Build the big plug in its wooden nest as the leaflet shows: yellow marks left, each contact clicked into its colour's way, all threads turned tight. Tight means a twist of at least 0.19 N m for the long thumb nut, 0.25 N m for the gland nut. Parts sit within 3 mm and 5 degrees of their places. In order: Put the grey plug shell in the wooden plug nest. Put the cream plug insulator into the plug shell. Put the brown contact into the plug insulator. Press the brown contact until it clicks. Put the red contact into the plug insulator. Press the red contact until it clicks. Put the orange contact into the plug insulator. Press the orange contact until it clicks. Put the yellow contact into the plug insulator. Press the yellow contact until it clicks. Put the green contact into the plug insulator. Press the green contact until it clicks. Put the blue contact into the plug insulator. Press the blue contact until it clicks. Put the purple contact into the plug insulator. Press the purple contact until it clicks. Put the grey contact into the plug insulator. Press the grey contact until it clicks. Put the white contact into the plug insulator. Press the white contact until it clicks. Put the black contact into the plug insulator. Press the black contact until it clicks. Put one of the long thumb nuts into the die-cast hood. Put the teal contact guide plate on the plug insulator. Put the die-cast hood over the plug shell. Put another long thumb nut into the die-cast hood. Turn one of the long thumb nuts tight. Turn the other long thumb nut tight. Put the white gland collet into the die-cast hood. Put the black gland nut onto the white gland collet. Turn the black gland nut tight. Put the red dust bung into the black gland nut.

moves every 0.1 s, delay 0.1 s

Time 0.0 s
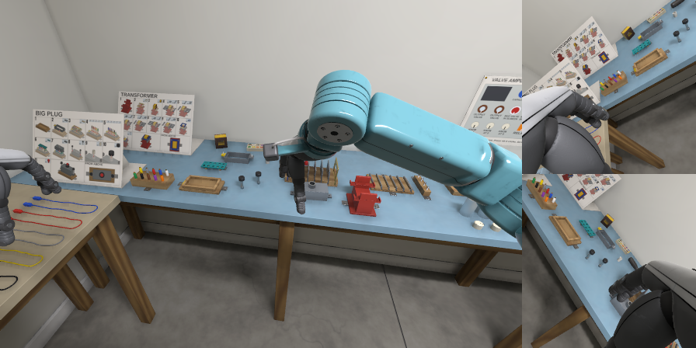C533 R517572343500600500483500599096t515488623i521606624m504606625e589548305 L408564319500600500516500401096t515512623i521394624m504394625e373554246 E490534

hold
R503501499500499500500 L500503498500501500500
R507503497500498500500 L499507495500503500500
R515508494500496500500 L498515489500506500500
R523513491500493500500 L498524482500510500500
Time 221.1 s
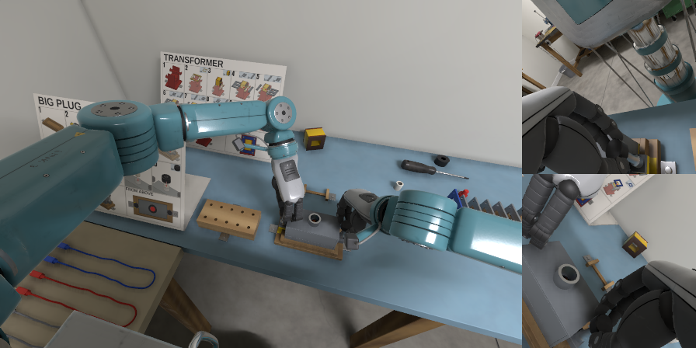C548 R550618316500600500511500599017t514531624i524562626m506562625e613566257 L515618326501600499479501598017t515469624i524437626m507437625e455555316 E515548

R500500500500539499500 L499499500500536501500
R500500500500518499500
R500500500499505499500 L499499500501504500500
hold
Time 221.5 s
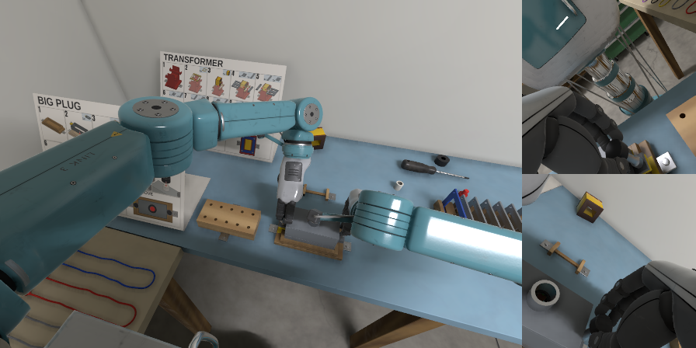C548 R549617316500600500544500590017t515531624i524562626m506562625e606569263 L515617326501600499511501599017t515469624i524437626m507437625e464553314 E515548

Rt503516495m500493497 Lt502483495i498510497
R500500500500499500500t501508498i499495499m500496499 L499499501500499500500t501492498i499505499m500504499
R500500500500498500500t500499500i500501500m500501500 L499500501500498500500t500501500i500499500m500499500
R500500500500486500500e512491494 L499500501500486500500
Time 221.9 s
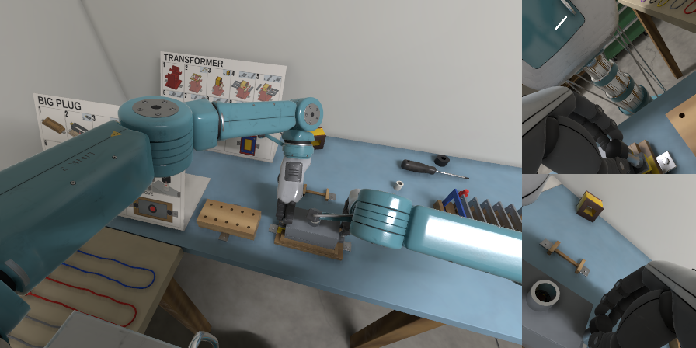C548 R549617316500600500543500590018t515530624i524563626m506563625e606569263 L515617326501600499510501599018t515470624i524436626m507436625e464553315 E515548

R500500500500467500500t500499500i500502500m500502500 L499500501500467501500t500502500i500499500m500498500
R500500499500454500500t500499500i500502500m500502500 L499500500500456500500t500502500i500498500m500498500e453501509
R501500499500450500500t500497500i500503500m500503500 L500500500501452500500t500503500i500497500m500498500
R501500500499450500500t500496500i500504500m500504500 L500500500500452500500i500497500m500498500
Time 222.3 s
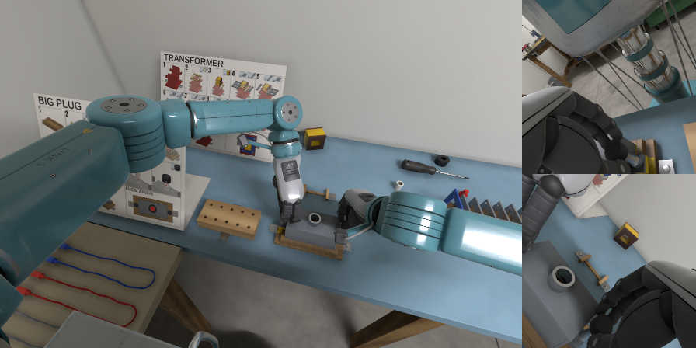C548 R550617316501600500485500599023t515528625i524566626m506566625e617561255 L515617326500600500456500590023t514472624i525434626m507433625e447553317 E515548

R500500500499451500500t500497500e515472493 L500500500500453499500i500497500e452497500
R500500500500454501500t500499500m501502500e508469502 L500499500500456499500t501501500i500499500
R501499501500459501500 L500499500500461499500t501501500i499500500
R502499502500463501500 L500499499500464499500
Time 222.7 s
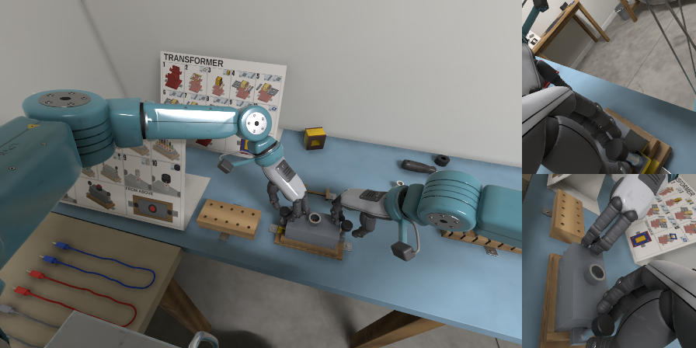C548 R550617315501600500427501568029t515525625i524569626m506569625e621549255 L515617326499600501411499545027t515474624i524431626m507432625e430550317 E515548

R500500501500466501500 L500500499500466499500e482480499
R500500501500467500500 L500500500500468499500
R500500500500467500500e489506513 L500500499499470500500e493485499
R499500500500467501500 L499500499499469500500e492499498
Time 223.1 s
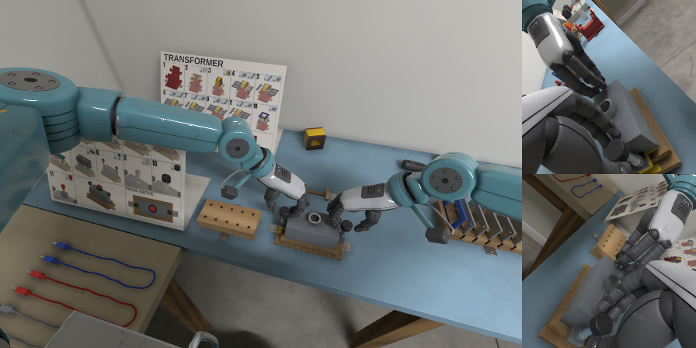C548 R550617316500600500403500526029t515525625i524569626m507569625e617550259 L515617326500600501400500500027t515474624i524432626m507432625e425543317 E515548

R499500500500467500500 L500500500500468500500
R499500500500466500500 L501500500500468499500
R500500500500462500500 L501500501500464499500
R500500500500456500500e468501528 L500500501500457500500
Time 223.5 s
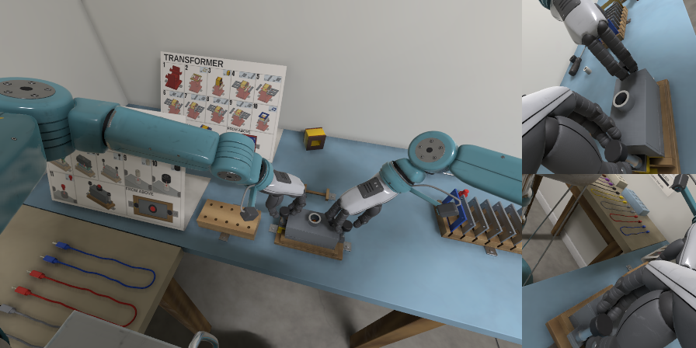C548 R550617316499600500403499474029t515525625i524569626m507569625e609553267 L515618325500600500412500453027t515474624i524432626m507432625e423549316 E515548

R499500500500452499500 L501499501501453500500
R500500501501450499500 L501499501501452500500
R500500500501449499500 L501499500501452500500e536518501
R500500500500450499500 L501500500500452500500
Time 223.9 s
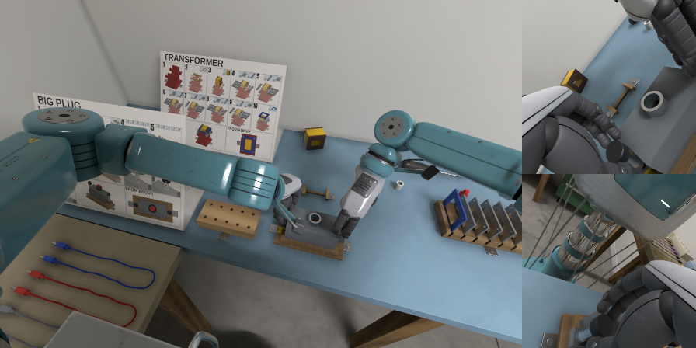C548 R550617316499600500445500417029t515525625i524569626m507569625e592553279 L515617326500600500463500407027t515474624i524432626m507432625e434559315 E515548

R500500501500463499500 L500500500500464500500
R501500501500483499500 L500501499500483501500
R501500500
Re499496502
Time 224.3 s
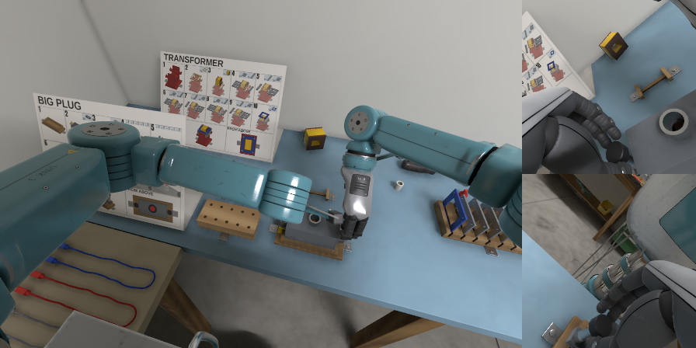C548 R550617316499600499475499403029t515525625i524569626m507569625e584552282 L515617326500600500495500400027t515474624i524432626m507432625e442563315 E515548

hold
hold
Rt500502500i499497500m500499500 Li500502500m500501500
Rt500506500i499492500m500495500 L500500500500501500500t500495500i500507500m500505500
hold
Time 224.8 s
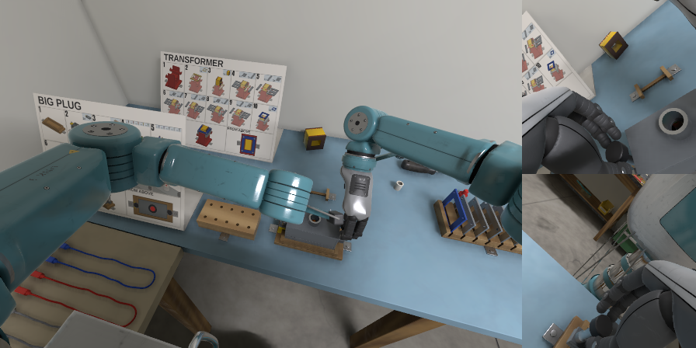C548 R550617316500600500475500403027t515526625i524567626m507568625e584551282 L515617326500600500494500400026t515474624i524433626m507432625e442563315 E515548

Rt500505500i500492499m500494500 L500500500500501500500i500507499m500505500
R500500500500501500500t500500499i500497499m500494500 Lt500501500i500503499m500506500
Rt501505499i500495499m500498499 L500500500500501500500t500494498i499505498m499503498
R500500500500505500500t501512497i499493498m500496498 L500500500500504500500t501486496i499507498m499505497
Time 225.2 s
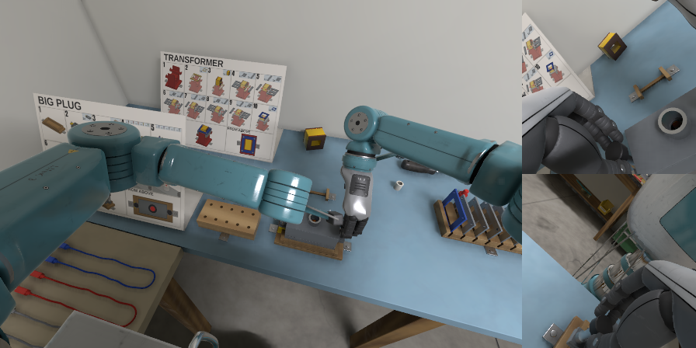C548 R550617316500600500474500403020t515528625i524562626m507563626e584551282 L515617326500600500493500400020t515473625i524438626m507437626e442563315 E515548

R500500500500521500500t502519495i498490497m499494497 L499501500500520500500t501482495i499508498m499506497e482491502
R500500500500539500500t502515496i498492497m499494497 L499500500500538500500t501487497i499507498m500505498
R500500500500548500500t503515496i498491497 L499500500500546500500t501486496m500505498e462480501
R500500500500550500500m500493497 L499500501500548500500t501485495i498508497m500506497
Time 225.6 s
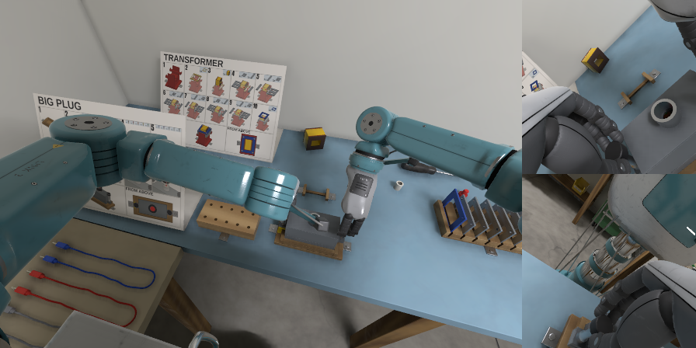C548 R550617316500600500439500420017t514530624i524561626m506563625e595553277 L515617325500600500457500410017t516471624i524439626m506437625e431557316 E515548

R501500500500550500500t503517495i498490497e542499472 L499500501500548500500t501483495i498509497m500507497
R501500500500549501500t503519494i498489497m500492497 L499500501500547500500t501483495i498510497
R501500500500543501500t503520494 L499500501499541499500t500483495e493472503
R500500500501536501500i498488496 L499500501499535499500e504468505
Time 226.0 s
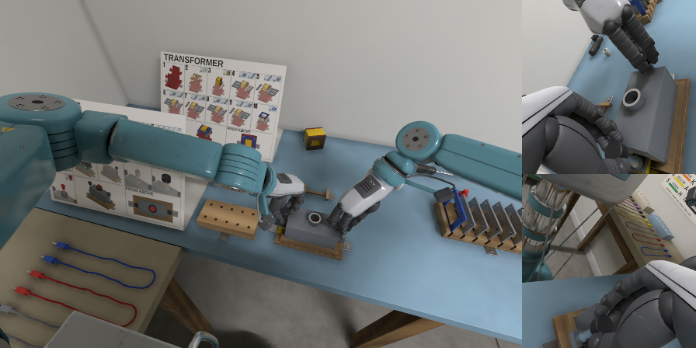C548 R550617316500600500402500481017t514530624i524562626m506563625e611553265 L515617325500600501409500458017t516470624i524438626m506437625e423547316 E515548

R500500500501532500500m499491496 L499500501500531500500
R501500500500531500500t504519494e515488486 L499500502500529500500
R501500500500531500500 L500500503500529500500e504511500
R501500500500530500500 L500500502500529500500e503530498
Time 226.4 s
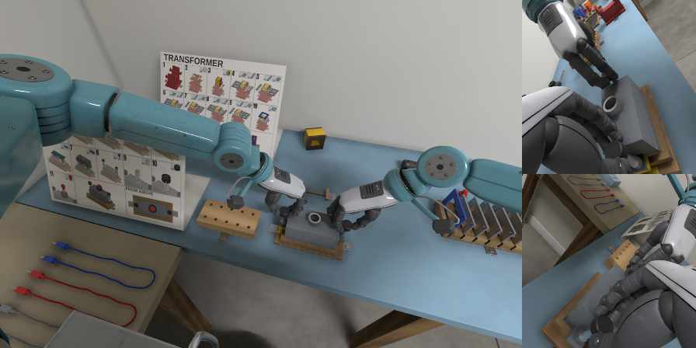C548 R550617316500600500404500528017t514531624i524561626m506563625e618548259 L515617326500600500400500502017t516470624i524438626m506437625e426542317 E515548

R501501500500531500500e508492492 L500500501500530500500e504534496
R501501500500532500500e506507490 L500500501500531500500
R500500499499533500500e504524487 L500500501500532500500
R501501499499538500500e500535487 L500500501500536500500
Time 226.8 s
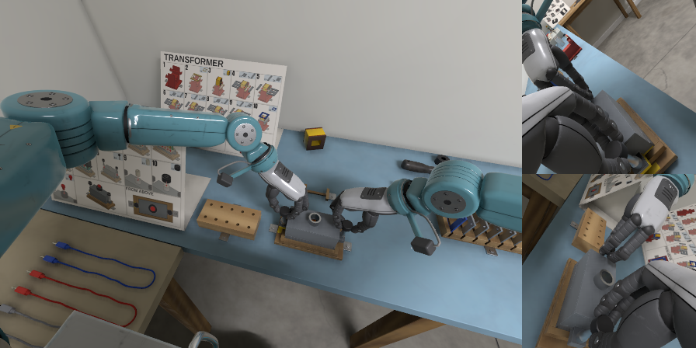C548 R550617316500600500427500568017t514530624i524561626m506563625e621551254 L515617326500600500411500545017t516470624i524438626m507437625e431553317 E515548

R501501500500545499500 L500500501500542500500
R501500501501549499500 L500500501500547500500
R501500501501551499500 L501500501500548500500
R501500501500551500500 L501500501500548501500
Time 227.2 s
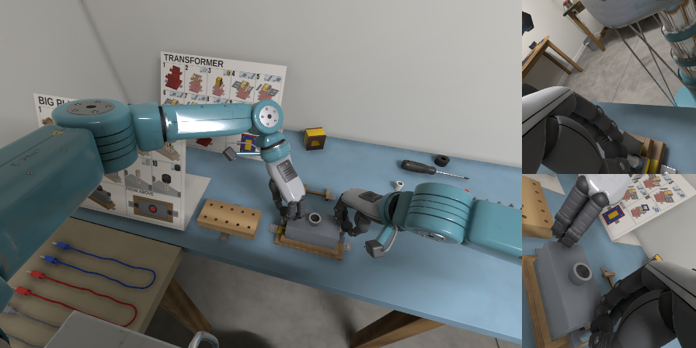C548 R549618316500600500483500599017t514531624i525561626m506563625e616563255 L515617326501600499454501589017t516470624i524438626m507437625e449555317 E515548

R500500500500551500500e468518526 L501500501501548501500e553491493
R500500500500538500500 L500500500501535501500
R500500500500517499500 L500500500500516500500
R500499500500504499500
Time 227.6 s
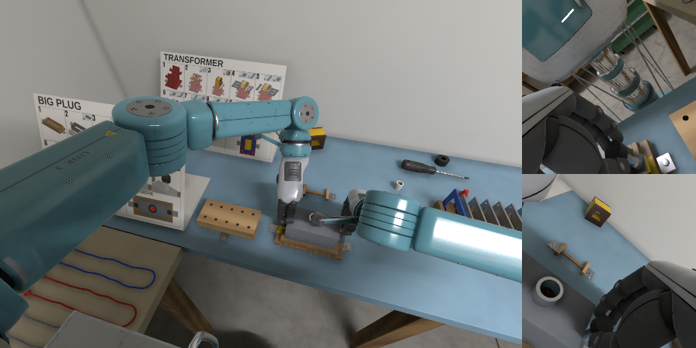C548 R549617316500600500543500590017t515530624i525561626m506563625e606569263 L515617326500600499509501600017t515470624i524438626m507437625e464553314 E515548

L500500500500501501500
hold
hold
Rt503518494m500492497 Lt500484495
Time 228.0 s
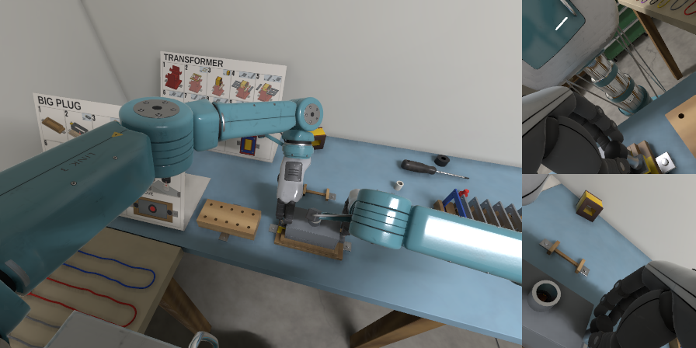C548 R549617316500600500544500590017t515530624i525561626m506563625e605569263 L515617326500600499511501599017t515470624i524438626m507437625e465553314 E515548

R501500500500499500500t502509498i499494499m500496499 L500500500501499500500t500493498i499505499m500504499
R501500500500495500500t500499500i500501500m500501500 L500500500501495500500t501500500i500499500m500500501
R501500500500478500500e517488490 L500500500500479500500t500501500m500499500
R500500500500460500500t500499500i500502500m500502500 L500500501500462500500t500501500i500498500m500498500
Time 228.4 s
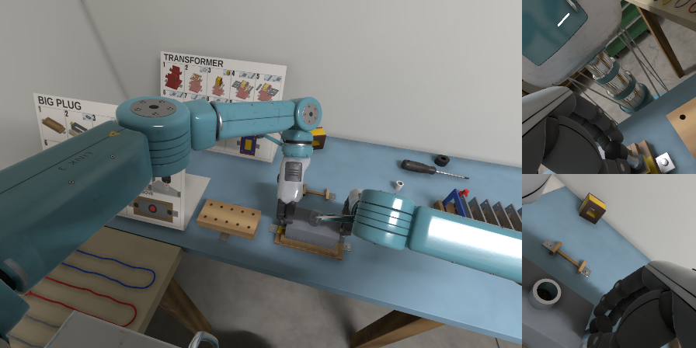C548 R550617316500600500531500595020t515528625i525563626m506564625e609567261 L515617326500600500498500600020t515471624i524437626m507436626e461553315 E515548

R500500499499452500500t500499500i500502500m500502500 L500500501500454500500t500502500i500498500m500498499e450500507
R500500499499450500500t499497500i500503500m500504500 L500500500500453499500t500503500i500497500m500497499
R501501500500450500500t500496500i499506499m500505500 L500500500500453499500i500497499m500497499
R501501500500451501500t500498500i499504499m500503500e513470496 L499500500500454499500t500501500m500498500e454495499
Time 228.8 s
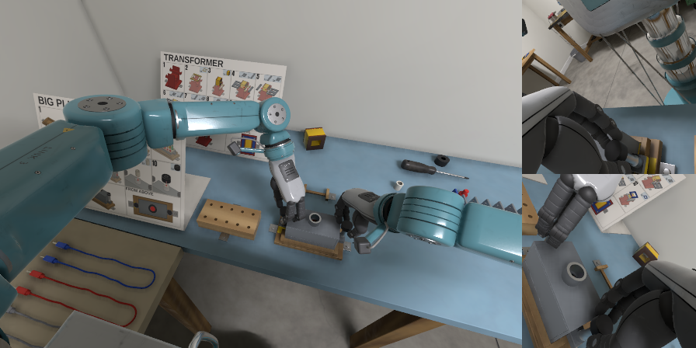C548 R550618315501600500461501592026t515526625i525566626m506568625e619558253 L515617326500600500435500576025t515474624i524434626m507432625e440553317 E515548

R500499500500456501500m501501500 L499500499500459499500
R501498501500462501500 L500500499499463499500i500498500
R501500501500465501500 L500500500499466499500t500501500e480484499
R500500501500466500500 L500500500500467500500
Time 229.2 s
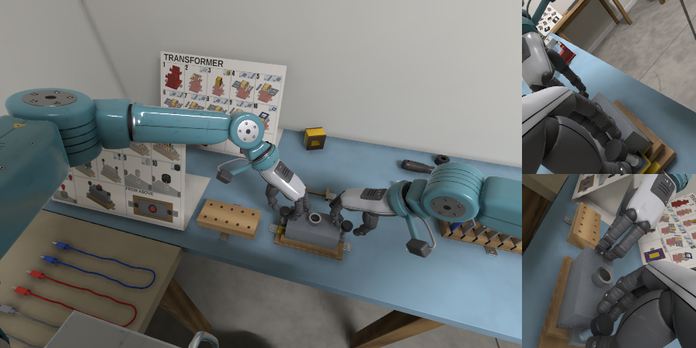C548 R550617316500600500416500554028t515525625i524569625m507569625e620549256 L515617326500600500404500529027t515474624i524432625m507431625e427548317 E515548

R500500500500467500500e490504512 L500500500500468500500
R499500500500467501500 L500500499499469500500e492491499
R499500500500467501500 L500499499499469500500i499500500
R499500500500466500500 L500500500500469500500
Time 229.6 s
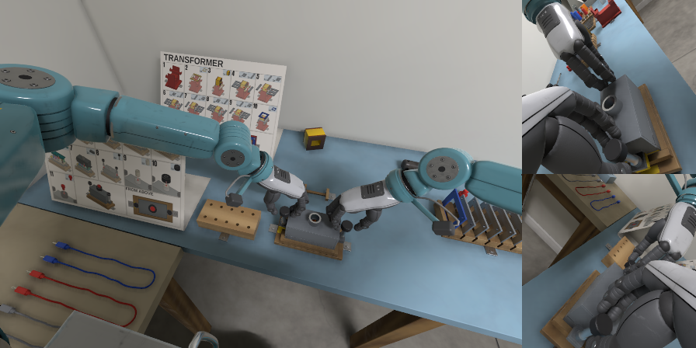C548 R550617316499600500400499509028t515525625i524569625m507569625e615552261 L515617325500600500401500483028t515475624i524431625m507431625e424544317 E515548

R500500500500465499500e478503521 L500500500500467500500
R500500500500460499500 L501500501500461500500
R500500501500454500500 L501499501501455499500
R500501501500451500500e460499530 L501500501501452499500
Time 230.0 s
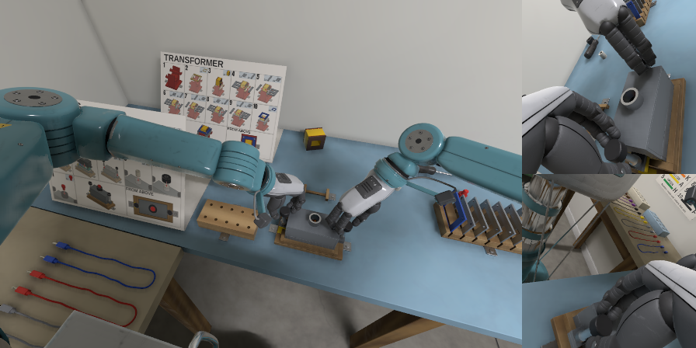C548 R550618316499600500412499452028t515525625i524569625m507569625e603554272 L515618326500600500425500433028t515475624i523431625m507431625e425553315 E515548

R500500500500450499500 L501499501501452500500
R500500500501450499500 L501500500500452500500
R500500500500453499500 L501500500500455500500e539516498
R500500500500470499500 L500500499501472501500
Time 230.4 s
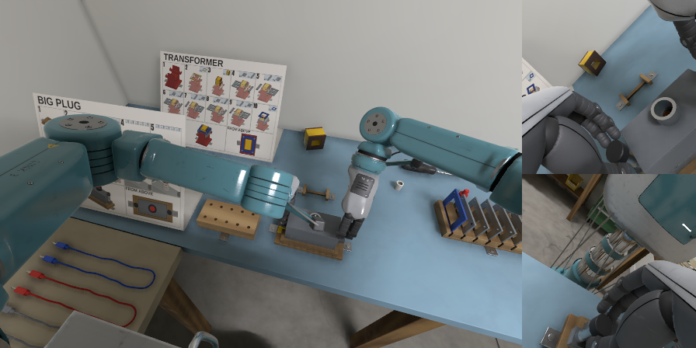C548 R550617316499600500466499406028t515525625i524569625m507569625e586553281 L515617326501600500485500401028t515475624i523431625m507431625e439562315 E515548

L500500500501490501500
L500501500500498501500
hold
hold
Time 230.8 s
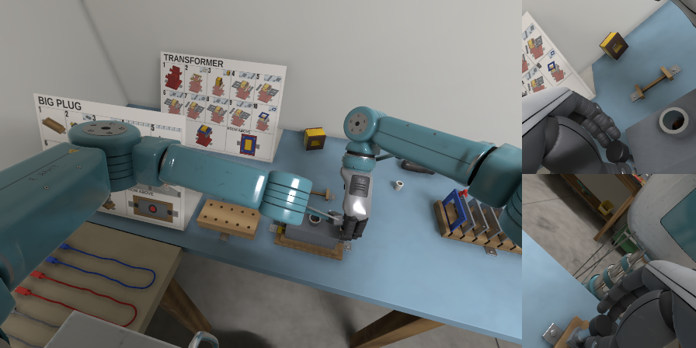C548 R550618316500600500475500403028t515525625i524569625m507569625e584552282 L515617326500600501495501400028t515475624i523431625m507431625e442562315 E515548

Rt500504500i500497500m500497500 L500500500500501500500t501498500i500502500m500503500
Rt500507500i500495500m500495500 Lt501496500i500504500m500505500
R500500500500501500500i500495500m500495500 L500500500500501500500i500504500
Rt500501500i500495500m500495500 Lt500496500i500504500m500505500
R500500500500501500500i500494500m500498500 L500500500500501500500t500501500i500504500m500505500
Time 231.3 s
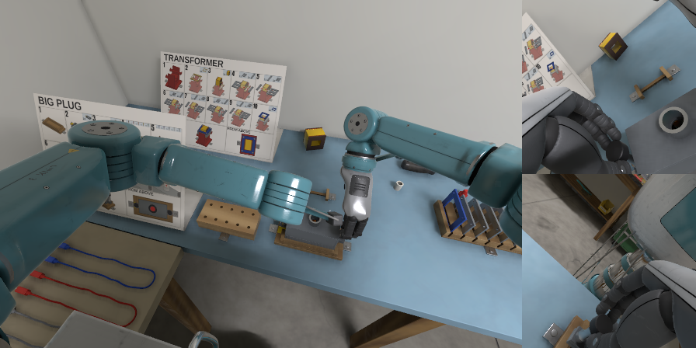C548 R550618316500600500475500403020t515529625i524564626m507565625e584552282 L515617326500600501493501400021t515472624i523435625m507436625e442562315 E515548

R500500500500504500500t501509498i499497499m500497499 L500500500500504500500i500505500m499500500
R500500500500521500500t501517495i499495498m499495497 L500500500500520500500t500496499i500501499m500502499
R500500500500539500500t502520494i499494497m499493497e531501486 L500501500499538500500t501488497i500503499m500504498
R500500500500548500500t502515496i499494498m500495498 L499500499500546500500t501483496i499506498m500507497
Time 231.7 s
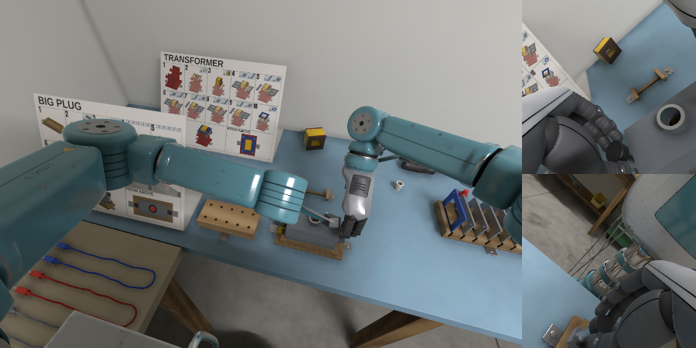C548 R550618316500600500455500411018t514530625i524563625m506563625e591553279 L515617326500600501473500404020t515472624i524437625m506437625e434559315 E515548

R500500500500550500500 L499500500500548500500t501483495i499508498m499507497e466479500
R500500499500550501500t502515496m500494498 L500500500499548500500m499508496
R500500499500549501500t502515495i498493498e539497470 L500500500499547500500i499509497
R500500500500543501500t503517495 L499500500499541499500m500508497e494471503
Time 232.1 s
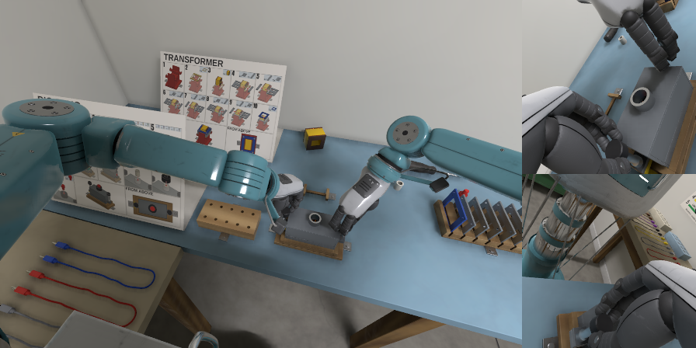C548 R550617316500600500407500464017t514531625i524563625m506563625e608553268 L515617325499600500417499444017t516469624i524437625m506438625e423550315 E515548

R500500500500536501500t503518494i498492497m500492497 L499500500500534499500
R500499500500532500500t503519494 L500500501500531500500
R500500500500531500500i499491497 L500500501500530500500
R500500500500531500500e513487488 L500499501500529500500e505508500
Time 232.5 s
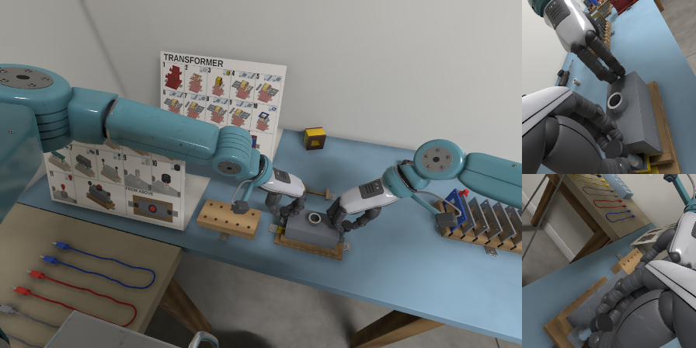C548 R550618316500600500401500517017t515531624i524563625m507564625e617550260 L515618326500600500400500491017t516470624i524437625m506438625e425541317 E515548

R500500500500531500500 L500499501500529500500e503527498
R500500500500531500500 L500500500500531500500e506533497
R499500499500533501500e507507489 L500500500500532499500
R499500499500534501500e505528485 L500500500500533500500
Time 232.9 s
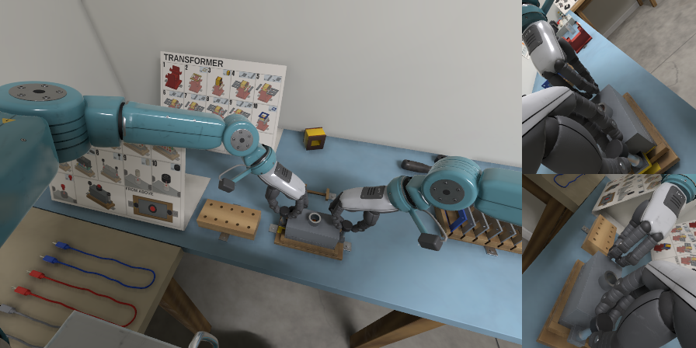C548 R550617316501600500419500559017t515532624i525563625m507564625e620547256 L515617326500600500406500534017t516469624i524437625m506438625e429552316 E515548

R500500500500539500500e499538487 L500500500500537500500
R500500500500546500500 L500500500500543500500t499487496i498507498m500507497
R500500501500551500500 L500500500500547500500t499485496i498508498m500508497
R500500501500552500500 L500500500501548500500t499485495i498508497
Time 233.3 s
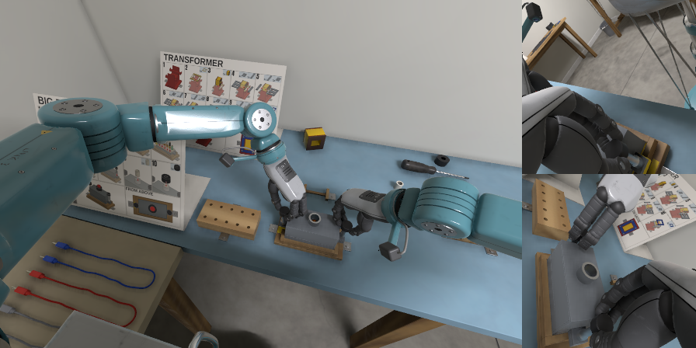C548 R550618315500600500467500594017t513532624i525563625m507564625e618561253 L515618326501600499440501580017t516469624i524437625m506438625e445555317 E515548

R500499501500551500500t506518494m499491496 L500500500501548500500
R500499501500550500500e467517526 L499500500501547501500e552490493
R500499501501537499500 L499499500500534501500
R501499500500517499500t509518494 L500499500500515501500
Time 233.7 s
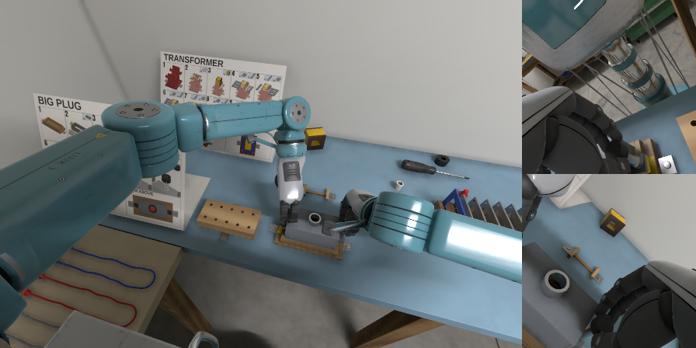C548 R549618316499600500536500593016t511532624i525562625m506564625e606569262 L515618326501600499504501600017t516470624i524437625m506438625e464553314 E515548

hold
R499500500500498500500 L499500500500499500500
Rt511518494
hold
